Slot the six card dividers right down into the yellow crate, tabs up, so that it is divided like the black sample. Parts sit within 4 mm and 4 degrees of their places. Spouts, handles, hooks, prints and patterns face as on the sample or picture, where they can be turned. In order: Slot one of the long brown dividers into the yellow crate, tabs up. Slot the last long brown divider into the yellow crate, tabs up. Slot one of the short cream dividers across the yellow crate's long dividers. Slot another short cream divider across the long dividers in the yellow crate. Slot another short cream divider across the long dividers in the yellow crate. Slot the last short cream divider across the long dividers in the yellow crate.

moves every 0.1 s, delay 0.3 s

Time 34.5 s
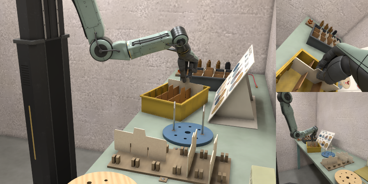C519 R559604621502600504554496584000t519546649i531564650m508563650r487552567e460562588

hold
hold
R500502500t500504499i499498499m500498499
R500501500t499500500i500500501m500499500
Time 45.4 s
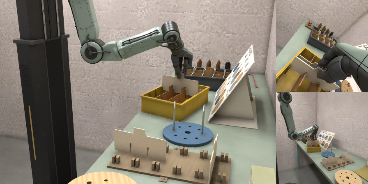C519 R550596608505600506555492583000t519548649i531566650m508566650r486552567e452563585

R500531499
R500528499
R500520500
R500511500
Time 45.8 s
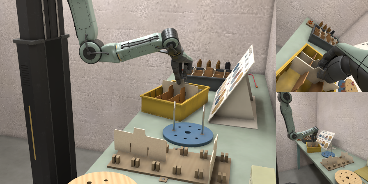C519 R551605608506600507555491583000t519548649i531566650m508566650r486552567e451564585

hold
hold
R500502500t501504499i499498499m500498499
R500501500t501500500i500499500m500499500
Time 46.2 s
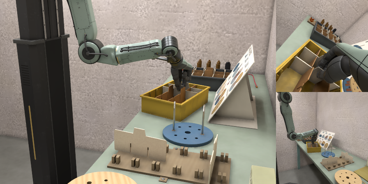C519 R551611608506600507555491583000t519548649i531566650m508566650r486552567e450564585

Rt500499500i500501500m500501500
R500498500
R500490500t500499500i500501500m500501500
R500481500i500502500m500501500
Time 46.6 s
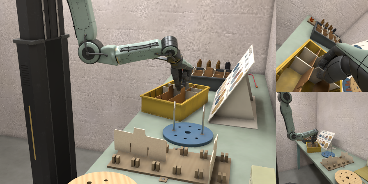C519 R551611608507600506555491583000t520547649i531566650m508566650r486552567e449564585

R500474499t500495500i500505500m500505500r500500501
R501472498t500492500i500508500m500508500r500498506
R506478492i500506500r500497508
R511487484m500503500r500497508
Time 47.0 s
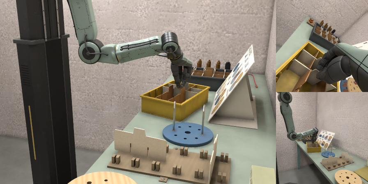C519 R550606608506600506555491583003t520546649i531568650m508568650r486552567e450564585

R519493473500502501500r500499506
R526496463500504500500r500500504
R529498458500507500500
R528499457500509500500
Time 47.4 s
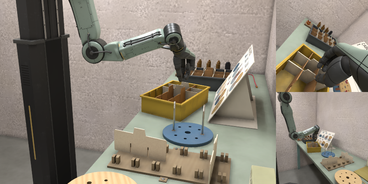C519 R553598604507600506555491583018t519538649i531575650m508575650r487548575e454563584

R527499456499512500500r500500501
R526499454499515500500
R523500453499516500500
R520500452499516500500
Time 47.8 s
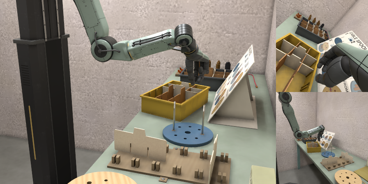C519 R567597584507600506565491576018t520538649i531575650m508575650r487548579e465560579

R517500451499516500500
R515500450499516500500
R511500450500515500500
R509500449499516500500
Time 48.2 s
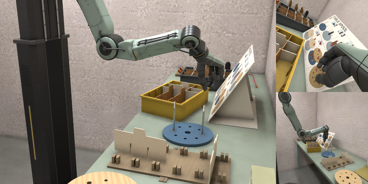C519 R577596563507600504581492558018t520538649i531575650m508575650r487548580e472557572

R506500448499516500500
R502500448499516500500
R499500448499516500500
R496500448499516500500
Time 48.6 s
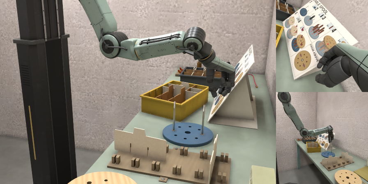C519 R582597541507600503592493538018t520538649i531575650m508575650r487548580e477553565

R494499448499516500500
R491500450499515500500
R488500450499515500500
R485500450500516500500
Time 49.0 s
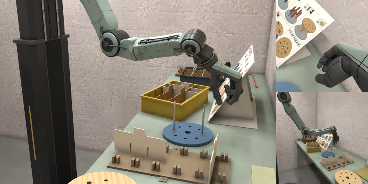C519 R581596517507600501599493514018t520538649i531575650m508575650r487548580e478550557

R483500451500516500500
R482500451499515500500
R480500452499513500500
R478500453499511500500
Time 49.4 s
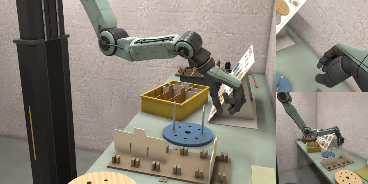C519 R576597495507600500599493491018t520538649i531575650m508575650r487548580e477548550

R478499455499508500500
R478500458500506500500
R482500467
R488500478
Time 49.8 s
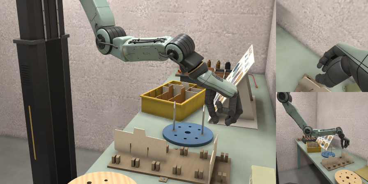C519 R567596473507600498596493473018t520538649i531575650m508575650r487548580e476545543

R494499490
R499500498499501501500
hold
hold
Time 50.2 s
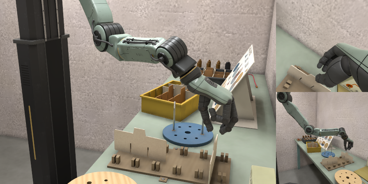C519 R561597461507600499595493469018t520538649i531575650m508575650r487548580e474541535

R500508501
R500517501
R500522501500499499500
R501522500t500504500i499497500m500498500
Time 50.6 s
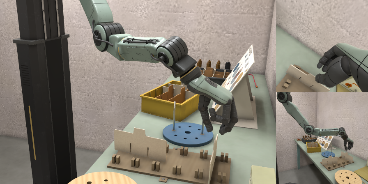C519 R560597460506600498595493468018t520538649i531575650m508575650r487548580e475541535

R500520500t500507500i499494500m500494500
R500516500t500507500i500494500
R500509500t500507499i500494499m500494499
Rt500507499i500494499m500494499
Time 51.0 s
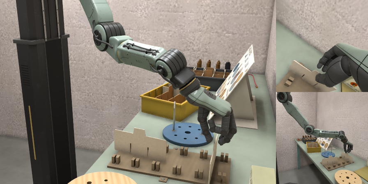C519 R561606460507600498595493469015t520540649i531574650m508574650r487548580e475541534

Ri500495500m500495500
Rt500500499i500501500m499500500
Rt500505498i499499499m499499499r500500499
Rt501509497i499498499m500498498r500500496
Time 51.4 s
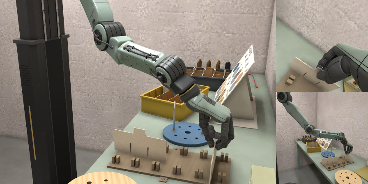C519 R561610460507600498595493469000t520547649i531567650m508567650r487548580e475540534

Rm500497498
R500500500i499496499r500500496
R500499500m500496498r500500497
R500490500r500500497
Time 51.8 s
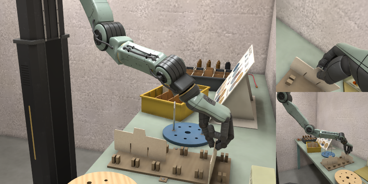C519 R561610460507600498595493469000t520548648i531567650m508567650r487548577e475540534

R500480501m500496499r500501497
R501466503
R503457506r500501497
R507455515
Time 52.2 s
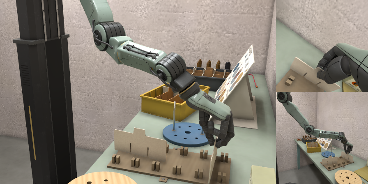C519 R561607460507600498595493469000t520548648i530567650m508566649r487548573e475541534

R513460526r500501497
R518470536500499501500
R521480543500497501500
R523489547500494500500r500501499
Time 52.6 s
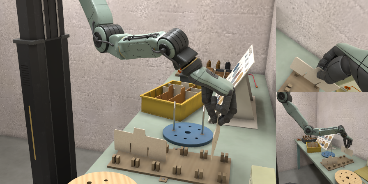C519 R563589465507600497595492469000t520548648i530567650m508566650r487550570e474543537

R523495548500491500500
R521499549500487500500
R519500549500484500500
R516501551500483500500
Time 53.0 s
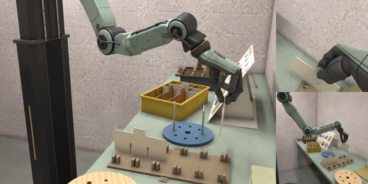C519 R572581484507600497596492475000t520548648i530567650m508566650r486551568e477546546

R513500551499482499500
R509500552499482499500
R504500552500482500500
R500500552500482500500
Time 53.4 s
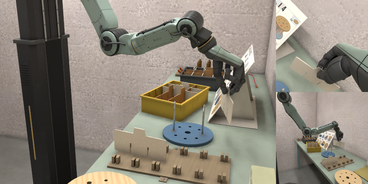C519 R579581506508600497600492498000t520548648i530567650m508566650r486551568e479549553

R497500553500482499500
R492500552500482499500
R487500551500482500500
R483500550500483500500
